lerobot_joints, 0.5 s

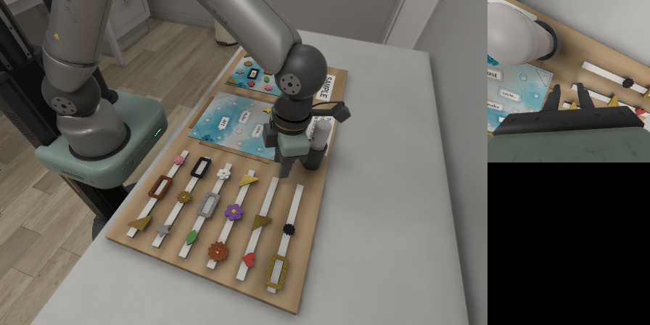R joints -22 27 -28 99 15 58 -39, 554 9 61, 0 0 -100, 47 -88 0, 33. Torso joints 370. Camera 592 -349 503, -21 59 -78, 94 34 1
{"j1.pos": -22.5, "j2.pos": 27.0, "j3.pos": -28.2, "j4.pos": 98.7, "j5.pos": 14.7, "j6.pos": 58.0, "j7.pos": -39.1, "grip.pos": 30, "t1.pos": 370.2}

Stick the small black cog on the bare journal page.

{"j1.pos": -8.1, "j2.pos": 34.5, "j3.pos": -26.2, "j4.pos": 87.0, "j5.pos": 16.4, "j6.pos": 62.2, "j7.pos": -54.4, "grip.pos": 30, "t1.pos": 370.5}
